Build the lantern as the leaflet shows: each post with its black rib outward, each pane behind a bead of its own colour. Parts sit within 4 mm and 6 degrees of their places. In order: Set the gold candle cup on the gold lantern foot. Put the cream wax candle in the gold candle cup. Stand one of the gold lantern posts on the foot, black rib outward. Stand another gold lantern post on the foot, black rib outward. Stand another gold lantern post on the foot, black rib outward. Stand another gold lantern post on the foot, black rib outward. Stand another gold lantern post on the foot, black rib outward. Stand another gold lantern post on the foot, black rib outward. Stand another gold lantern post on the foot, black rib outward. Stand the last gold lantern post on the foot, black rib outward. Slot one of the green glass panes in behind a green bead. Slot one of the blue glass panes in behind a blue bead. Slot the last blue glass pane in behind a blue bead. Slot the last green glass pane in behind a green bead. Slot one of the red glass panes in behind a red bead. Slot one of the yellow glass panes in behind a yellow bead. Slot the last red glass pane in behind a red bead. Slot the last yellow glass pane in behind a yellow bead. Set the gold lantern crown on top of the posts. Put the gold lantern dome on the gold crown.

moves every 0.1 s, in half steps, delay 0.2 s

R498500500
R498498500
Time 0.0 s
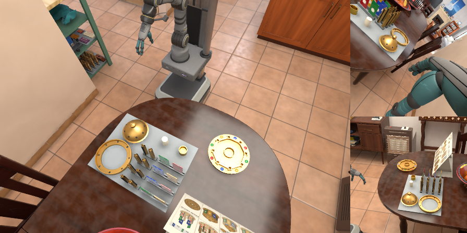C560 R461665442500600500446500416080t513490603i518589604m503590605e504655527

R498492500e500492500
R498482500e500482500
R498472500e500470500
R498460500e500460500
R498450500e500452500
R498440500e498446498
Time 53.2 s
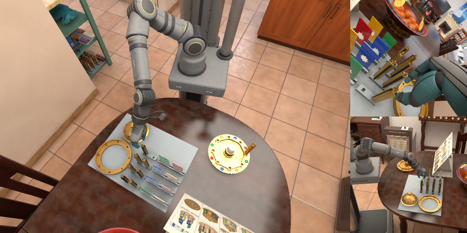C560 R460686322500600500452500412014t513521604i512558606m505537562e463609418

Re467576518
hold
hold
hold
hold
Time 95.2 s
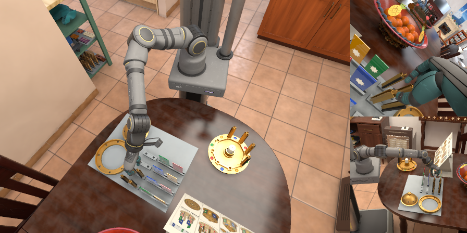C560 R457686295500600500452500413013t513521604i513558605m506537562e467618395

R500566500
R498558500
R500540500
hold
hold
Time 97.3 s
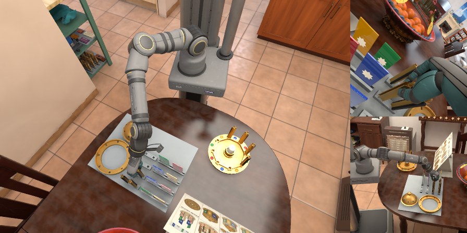C560 R457699295500600500451500413002t513529604i513551605m506537559e466622392

R500430500m500500497
R500404500
R500382502e507458522
R502366502m500500498e509456524
R510360501500498500500e513456521
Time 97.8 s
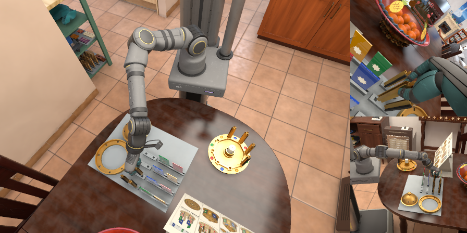C560 R457685295500600500451500413002t513529604i513551605m506537556e467617395

R536372504500494500500e519454517
R568392506500490500500e523452515
R603432508500486500500e527454510
R625468511500486500500e526460505
R639500512502484500500e528468498
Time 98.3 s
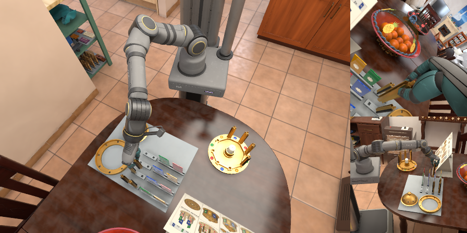C560 R465662296500600500454500411002t513529604i513551605m506537554e471608399

R643516512502484500500e527474490
R645524512502482500500e529480484
R645528512500482500500e531482478
R645528512500482498500e533486474
R645528512500482498500e534490470
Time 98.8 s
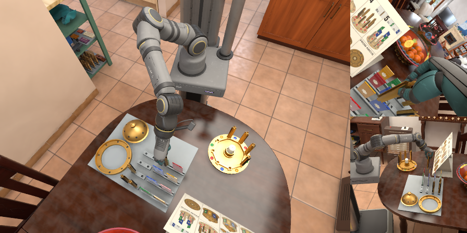C560 R492664298499600500464500407002t513529604i513551605m506537554e476602397

R645528512500482498500e538494464
R643528512500482500500e542498460
R643528514500482500500e544502455
R643528514500482500500e547506451
R645528514500482500500e551510449
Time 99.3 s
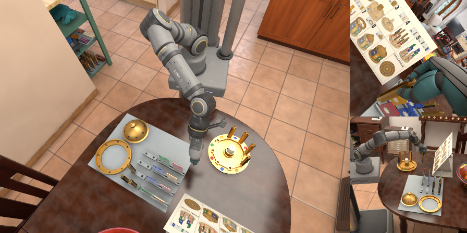C560 R520670300500600500476500403002t513529604i513551605m506537554e484601390

R643530512500484500500e555516445
R639540512500486500500
R631552511500488498500
R609570510500490498500
R581582507
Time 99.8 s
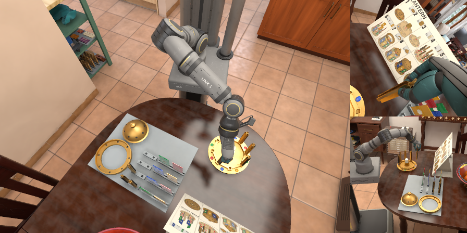C560 R547677302499600500486500401002t513529604i513551605m506537554e494604379

R548582505e532542460
R524572503e518538471
R508548502
hold
hold
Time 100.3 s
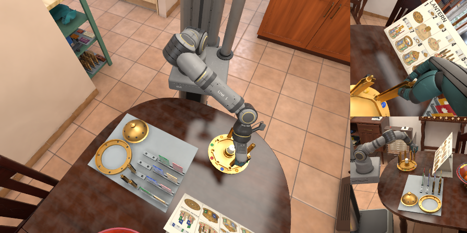C560 R558691303500600500489500401002t513529604i513551605m506537554e501611372

hold
hold
hold
hold
R496498500
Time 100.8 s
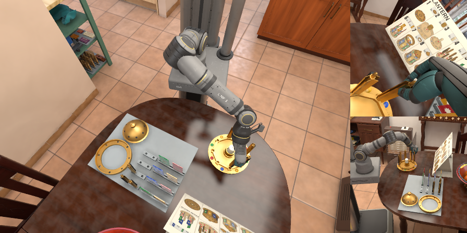C560 R558692303500600500489500401002t513529604i513551605m506537554e501612371

hold
hold
hold
hold
R498500500498500500500
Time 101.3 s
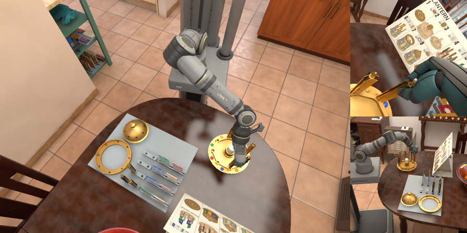C560 R558692303500600500489500401002t513529604i513551605m506537554e501612372

R498502498496502500500
R500504498494502500500
R500504498
R500502498496502500500
hold
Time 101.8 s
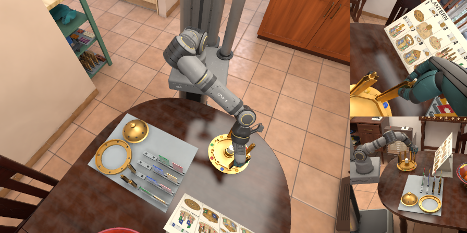C560 R558693303500600498488498401002t513529604i513551605m506537554e501612371

hold
hold
hold
R498504500t501504499i501494498
R500510500
R500514500
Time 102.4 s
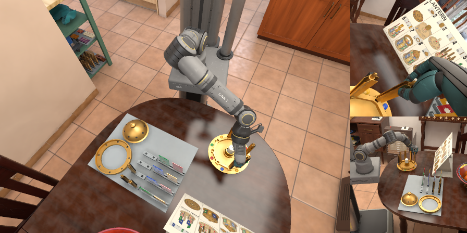C560 R558693302500600497487497401002t513529604i513551605m506537554e502612371

R500516500
R498518504
R498518506500502498500
R498514506
hold
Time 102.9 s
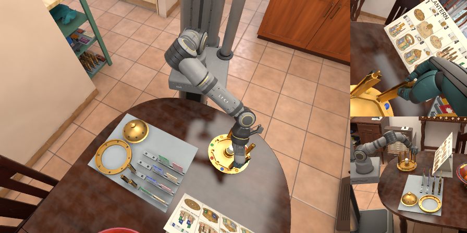C560 R558696303500600497487497401002t514529604i514550605m506537554e502613370

hold
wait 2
Rt500503499i500497499
Rt500501500i500500501
Rt500499500i500501500
Rt500498500i500501500
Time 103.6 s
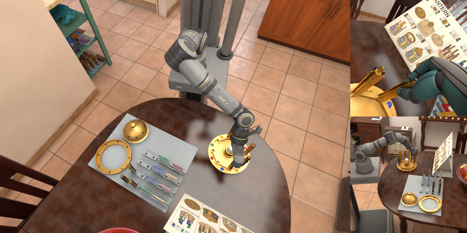C560 R558698303500600497486497401003t513528604i513551605m506537554e502614370

Rt500497500i500502499
Rt500497500i500503500
Rt500495500i500504500m500500501
Rm500499504
Ri500503500m500500505
Ri499502500m500500505
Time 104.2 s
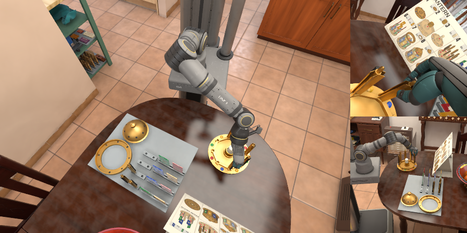C560 R558698303500600497486497401010t513523604i513555605m506537554e502614370

R498488500m500500505
R498466500m500500502
R498436500m499500502
R498406500e490460527
R484390499e482454535
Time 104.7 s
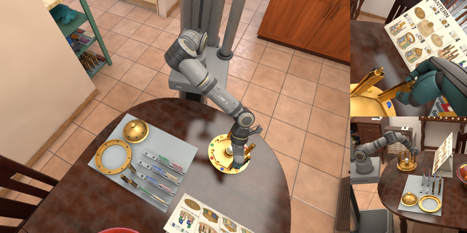C560 R558695303501600497486497401013t513522604i513557605m506536561e502612371

R458386498500504502500m500500501e469452546
R424408498502506502500
R390444498502510500500
R366476498502512500500
R354494496502516500500e437484554
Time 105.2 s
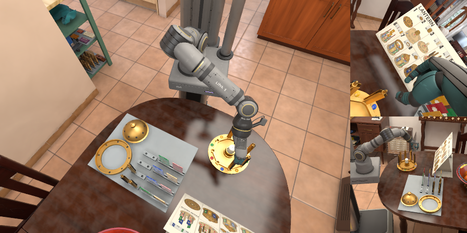C560 R552676303500600497484497401013t513522604i513558605m505536562e496603380

R348502497502516500500e439490552
R348504497502518500500e443496549
R348506497502516500500e447498547
R348506497502516502500e450502545
R348506497502516502500e454506543
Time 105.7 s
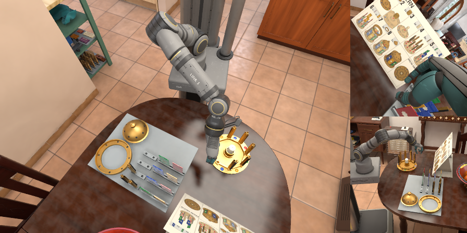C560 R524675302500600498474498403013t513522604i513558605m505536562e484601390

R348506497500516502500e456510539
R348504497500518500500e458514536
R348504497502516500500e460518530
R348504497502516500500e461522526
R348506497502516500500e463526522
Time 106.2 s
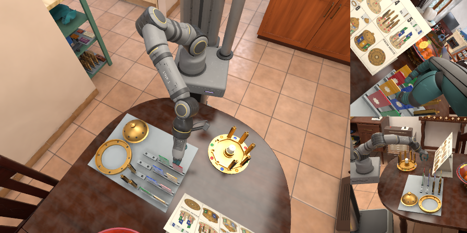C560 R495676302500600499464499407013t513522604i513558605m505536562e476603397

R348506497500516500500e465532518
R348506497500516500500e465536514
R354512498500514500500e466540508
R366524500e468546502
R394536498500506502500e474544497
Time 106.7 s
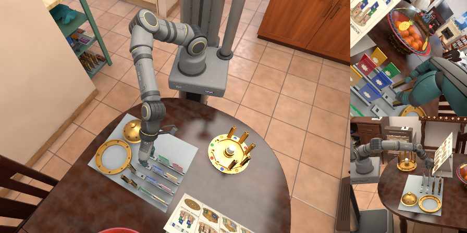C560 R466677301500600500455500411013t513522604i513558605m505536562e468609401

R428546498
R460542498500502502500
R482530499
hold
hold
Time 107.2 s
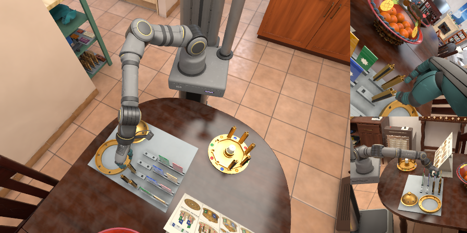C560 R448684301500600500452500413013t513522604i513558605m505536562e465616400

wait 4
R502498500
hold
R502500500
R502500500
hold
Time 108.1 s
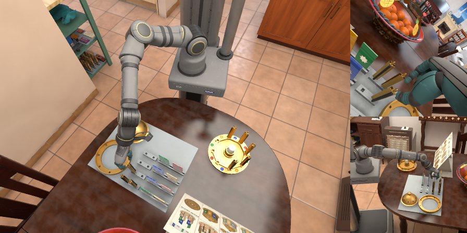C560 R448685301499600500451500413013t513522604i513558605m505536562e465616400

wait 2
R498512500
R498526500
R498548500500500498500
R498564502
R498568502
R498560502e493528490
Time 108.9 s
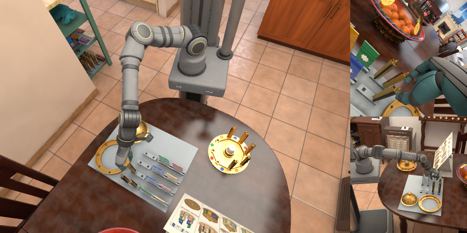C560 R448690301500600500451500413013t513522604i513558605m505536562e464618399

R500540500500498500500
R500522500
hold
hold
hold
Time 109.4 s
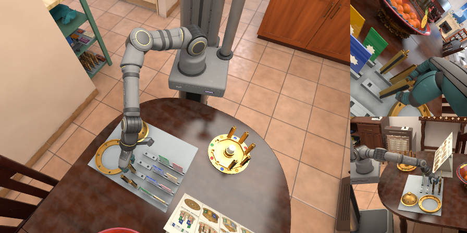C560 R448699301500600500452500412013t513522604i513558605m505536562e463622397

Rt499502500i500498500
Rt499504500i500496500
Ri500496500
Rt500504500i500496500
Rt500504500i500496500
Ri500495500
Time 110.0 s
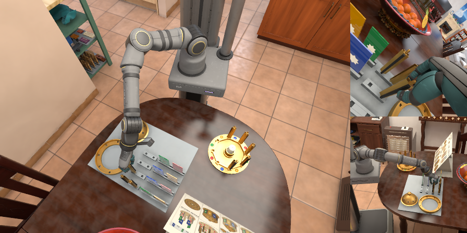C560 R448699301500600500452500412007t512525604i513554605m505536562e463622397

Rt500504500i500495500
Rt501500500i500499500
Rt501504499i501496499m500500499
Rt501507498i501494498m500500497
R500498500
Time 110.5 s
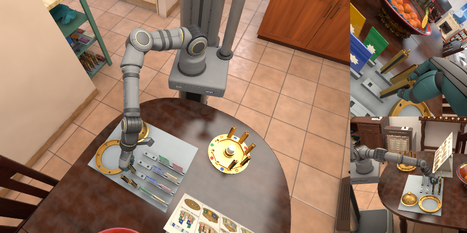C560 R448699301500600500452500412004t513527605i513551606m505536562e463622397

R500484500t500507498i501493498m500500497
R500468500m500500497
R500444500
R500422500m500500497
R506396502e507460524
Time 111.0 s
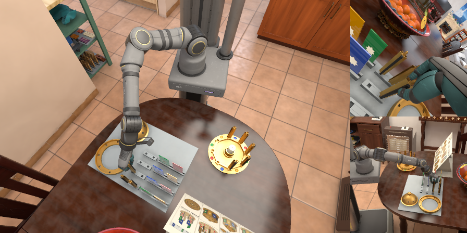C560 R448695301500600500452500412002t513528604i513550605m505537558e464620398

R514376505e512452527
R539370516500494500500m500501498e514444537
R568380526500486500500
R598408536500472500500
R621438545500460500500
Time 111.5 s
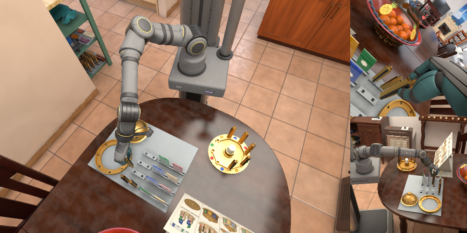C560 R452674302500600500454500411003t513528604i513550605m505537555e466610404

R633470550502452500500e507466554
R639492552502448500500e501480548
R641508552502448498500e496490540
R641516552500446498500e496496532
R641520552500446498500e495500522
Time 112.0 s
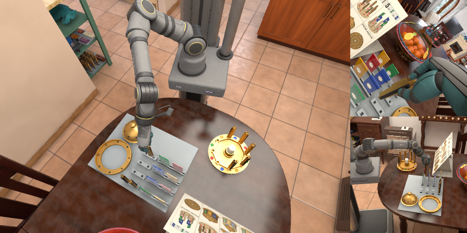C560 R477666312499600500481500402003t513528604i513550606m505538555e468603414

R641522552500446500500e493504514
R641522552502446500500
R641522552502446500500
R641520554502446498500
R641520554500446498500
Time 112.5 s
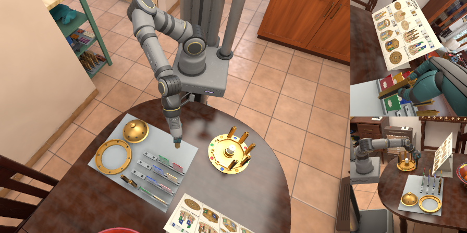C560 R504670321499600500517500401003t513528604i513550606m505538555e468603416

R641520552500446498500e498514468
R641522552500446498500
R639530552500450498500
R633542550500456498500
R613564544500468500500e540486432
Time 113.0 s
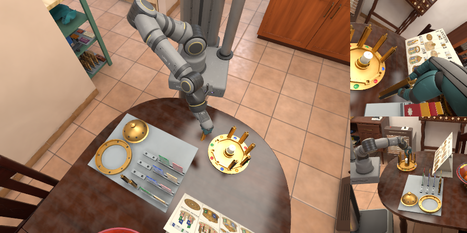C560 R531675331499600499550500413003t513528604i513550606m505538555e468604410

R588580533
R555584523502490500500
R529574512
R512550507
R502528502500500498500
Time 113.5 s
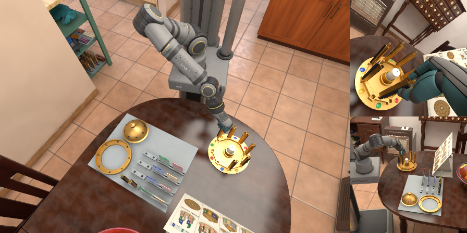C560 R548689338499600500562500422003t513528604i513550606m505538555e476602398

hold
hold
hold
hold
hold
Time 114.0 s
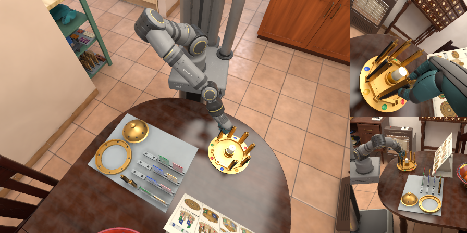C560 R548692338500600500562500422003t513528604i513550606m505538555e476603396

hold
hold
R496498498
hold
hold
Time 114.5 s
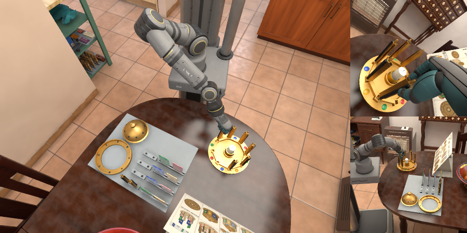C560 R548692338500600500562500422003t513528604i513550606m505538555e476603396

Rt502507498
hold
hold
R502502500
R504504500
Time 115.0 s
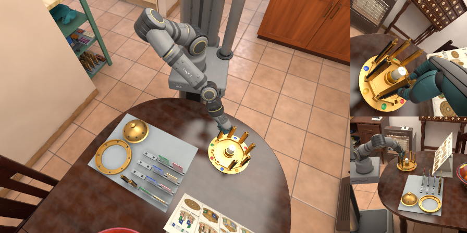C560 R548692338500600500562500422003t514529604i513550606m505538555e476603396

R504506500
R502506500
R502508500
R500510500
R500514500
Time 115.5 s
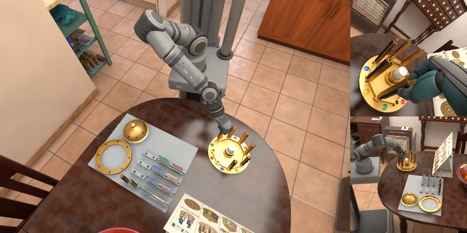C560 R549693338500600500562500422003t514529604i513550606m505538555e476604395

R498516500
R496518502500498500500
R494518502500494500500t500506498
R494512502
hold
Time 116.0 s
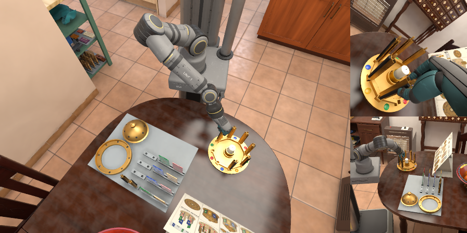C560 R548696338500600500563500422003t514529604i513550606m505538555e475606393

hold
R498500500
hold
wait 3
Rt500503499i501497499
Rt501500500i500499500
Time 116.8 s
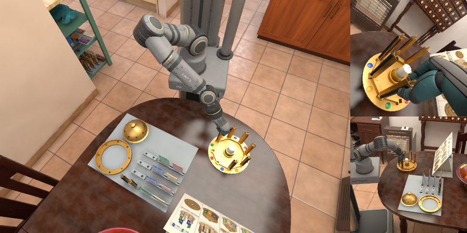C560 R548697338500600500564500423003t513528604i513550605m505538554e475607393

Rt500499500i500501500
Rt500498500i499502500
Rt500498500i500502500
Rt500497500i500503500
Rt500496500i500506500m500500502
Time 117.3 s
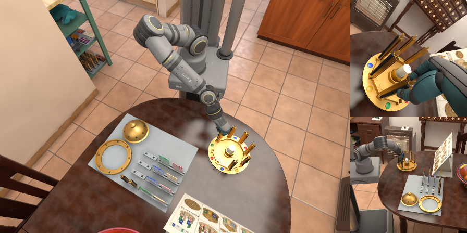C560 R548697338500600500564500423006t514526604i513552606m505538554e475607393

Rt499496500m500501503
Rm500499505
Rm500500503
R498488500m500500502
R498466500m500500502
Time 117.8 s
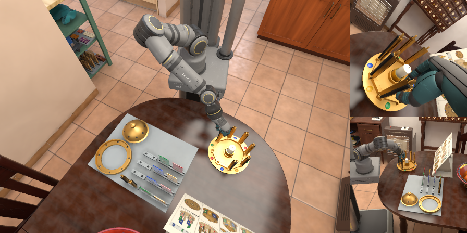C560 R548697338500600500564500423013t513522604i513558606m505537559e475607393

R500436498m500500502
R500406500e509452556
R488392493500504500500m500500501e488472563
R463392480500510500500m500500501e466498564
R432414464500520500500e461510556
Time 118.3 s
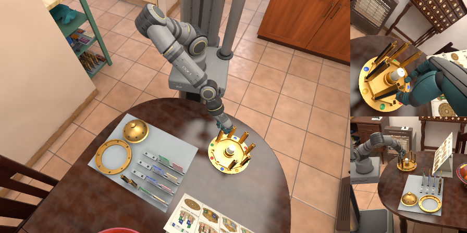C560 R548685338500600499564500423014t513521604i513558606m505537561e477600400

R403450447500532500500e470510544
R384482437500542500500m500499501
R376502431500548500500
R372510429500552500500
R372512429500552500500
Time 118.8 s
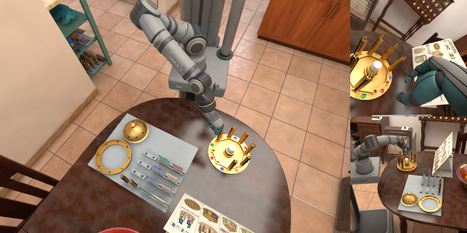C560 R531675328500600500547500412013t513521604i513558606m505536562e472601409

R370512429500552500500e504498492
R372512429500552500500e503504484
R372512429500552500500e501508478
R372512429500552502500e502512472
R372512429498552502500e502516466
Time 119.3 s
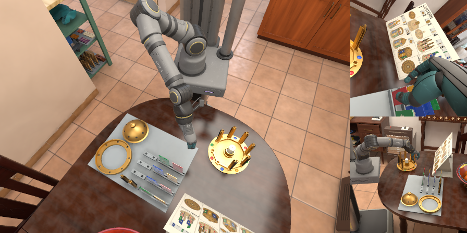C560 R506678315501600500514500401013t513521604i513558606m505536562e472601407

R372512429498552502500e500522460
R372512429498552502500e499528456
R372512429500552502500
R372512429500552502500
R372512429498550502500
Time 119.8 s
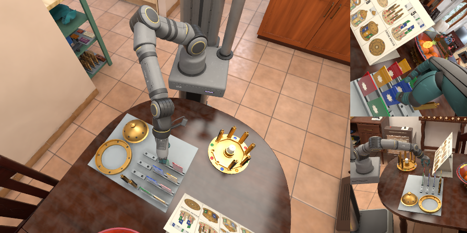C560 R481680302500600500480500402013t513521604i513558606m505536562e472605400

R374512431498544502500
R380512433498534502500
R399516442500524502500
R421522456
R450522471
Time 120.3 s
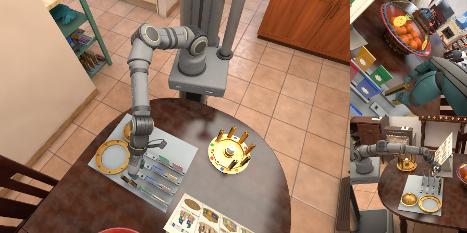C560 R458683288500600500454500411013t513521604i513558606m505536562e472616389

R473516486498502500500
hold
hold
hold
hold
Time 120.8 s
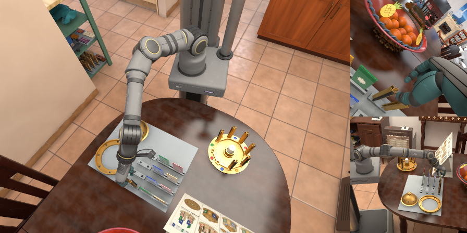C560 R451686285500600500451500413013t513521604i513558606m505536562e472622385

hold
hold
R502498500
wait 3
R500512498e496512498
R498526498
R498548498
R498562500
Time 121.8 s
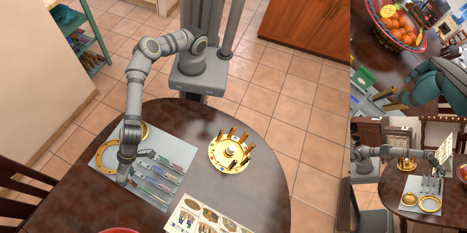C560 R451687285500600500451500413013t513521604i513558606m505536562e472623385

R498566500
R500560500
R498540502
R500522500
hold
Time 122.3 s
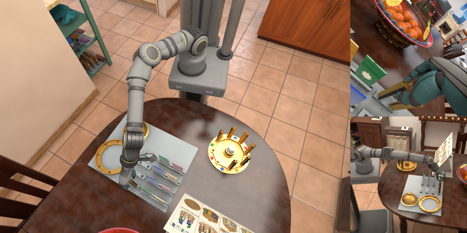C560 R451698285500600500451500413013t513521604i513558606m505536562e471627383

R500502500
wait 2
Rt500505500i500494500
hold
Ri500494500
Rt500504500i500493500
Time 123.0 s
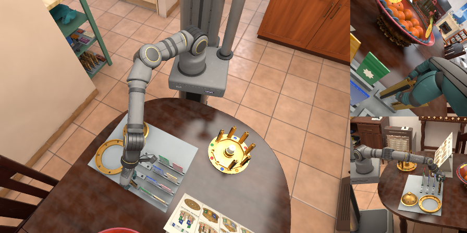C560 R451699285500600500451500413010t513523604i513555606m505536562e471628383

Rt500504500i500493500
Rt500504500i501493499
Rt500503499i501495498
Rt500507498i501492497m500500498
R500492500t501508497i501493497m500500497
